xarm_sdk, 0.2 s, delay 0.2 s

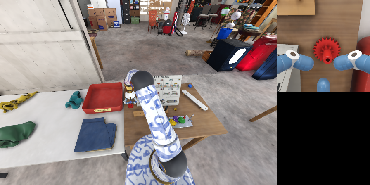R 554 155 76, -1 0 -100, 51 86 0, 32, tips 0 -24 132, 21 12 133, -21 11 132. Base. Camera 19 142 779, 68 -8 -73, -11 -99 0
arm.set_servo_cartesian([553.6, 155.4, 75.5, -179.7, -0.3, 149.2])
arm.set_gripper_position(189)
arm.move_thumb(0.0, -23.9, 132.0)
arm.move_index(20.8, 11.7, 132.7)
arm.move_middle(-20.6, 11.4, 132.1)
base.move(0.0, 0.0, 0.0)

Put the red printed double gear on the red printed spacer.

arm.set_servo_cartesian([560.8, 166.8, 64.7, -180.4, 0.0, 149.6])
arm.set_gripper_position(187)
arm.move_thumb(0.0, -23.1, 132.0)
arm.move_index(20.7, 11.7, 132.3)
arm.move_middle(-20.4, 11.2, 132.0)
base.move(0.1, 0.1, 0.0)
